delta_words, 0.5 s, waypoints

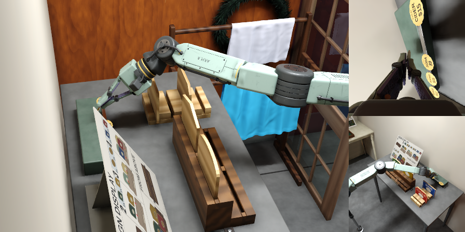R -183 893 1199, -76 63 -16, 65 74 -18, 2. Base. Camera 1006, 1 62 79, 100 -2 0

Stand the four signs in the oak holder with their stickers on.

R right 62 up 53 near 87 tipnear 21 cw 35 tipright 6 close 2
